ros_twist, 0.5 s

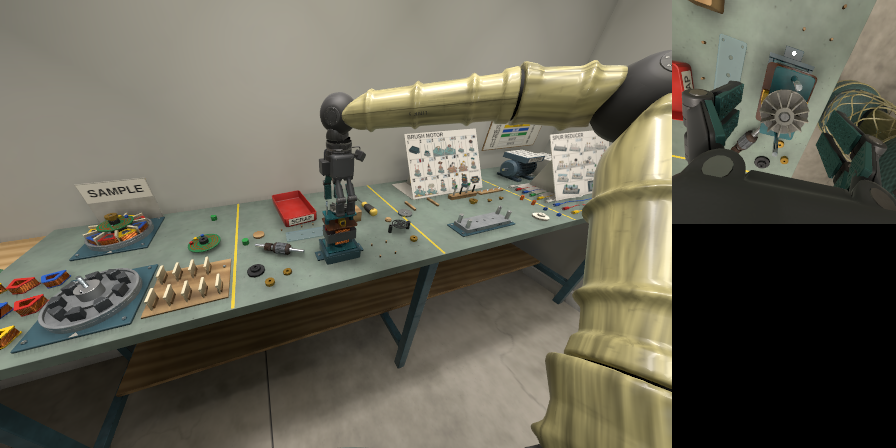R 679 -183 179, 0 0 -100, -100 -6 0, 96. Base. Head -15 33. Camera 136 -24 478, 81 -22 -54, -27 -96 0

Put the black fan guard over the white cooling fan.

twist: {linear: {x: 0.000, y: 0.000, z: 0.020}, angular: {x: 0.00, y: 0.00, z: 0.00}}
gripper: {position: 0.104}
cmd_vel: {linear: {x: 0.000, y: 0.000}, angular: {z: 0.000}}
head: {pan: 0.00, tilt: 0.00}
